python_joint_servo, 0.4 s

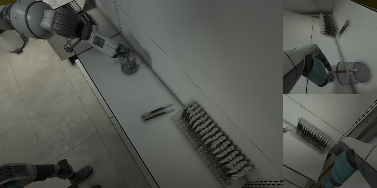R joints 44 57 6 113 61 -108 16, 566 -505 223, 0 0 -100, 100 0 0, 119, tips 21 -14 152, 30 130 154, 6 130 155. L joints 91 53 -78 109 65 -45 -27, 755 144 144, 69 12 -72, -22 97 -5, 1, tips 22 -43 153, 24 -74 154, 8 -55 88. Torso joints 569. Camera 560 -366 731, 20 42 -88, 83 -55 -7
right.servo_j([0.775, 0.998, 0.111, 1.965, 1.066, -1.881, 0.286])
right.gripper.move(0.119)
right.move_thumb(0.021, -0.014, 0.152)
right.move_index(0.030, 0.130, 0.154)
right.move_middle(0.006, 0.130, 0.155)
left.servo_j([1.582, 0.932, -1.364, 1.911, 1.133, -0.781, -0.480])
left.gripper.move(0.001)
left.move_thumb(0.022, -0.043, 0.153)
left.move_index(0.024, -0.074, 0.154)
left.move_middle(0.008, -0.055, 0.088)
torso.move(0.569)

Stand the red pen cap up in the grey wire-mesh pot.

right.servo_j([0.775, 0.997, 0.110, 1.964, 1.066, -1.880, 0.285])
left.servo_j([1.581, 0.932, -1.365, 1.909, 1.135, -0.781, -0.481])
left.gripper.move(0.002)
left.move_thumb(0.022, -0.042, 0.153)
left.move_index(0.024, -0.075, 0.155)
left.move_middle(0.008, -0.054, 0.089)
